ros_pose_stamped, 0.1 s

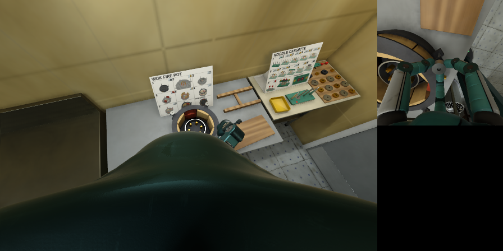R 361 -205 131, -1 1 -100, -100 1 1, 21, tips 0 -22 152, 15 9 152, -16 9 152. Base. Camera 89 -2 911, 41 -1 -91, -2 -100 0
pose: {position: {x: 0.3615, y: -0.2051, z: 0.1308}, orientation: {x: 0.702, y: -0.712, z: -0.006, w: 0.001}}
gripper: {position: 0.0214}
thumb: {thumb_x: 0.0000, thumb_y: -0.0216, thumb_z: 0.1519}
index: {index_x: 0.0151, index_y: 0.0087, index_z: 0.1517}
middle: {middle_x: -0.0156, middle_y: 0.0090, middle_z: 0.1517}
base: {forward: 0.0000, left: 0.0000, turn_left: 0.000}

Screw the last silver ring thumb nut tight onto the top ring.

pose: {position: {x: 0.3641, y: -0.2050, z: 0.1315}, orientation: {x: 0.571, y: -0.821, z: 0.001, w: 0.000}}
gripper: {position: 0.0069}
thumb: {thumb_x: 0.0000, thumb_y: 0.0069, thumb_z: 0.1349}
index: {index_x: -0.0169, index_y: -0.0098, index_z: 0.1263}
middle: {middle_x: 0.0168, middle_y: -0.0094, middle_z: 0.1263}
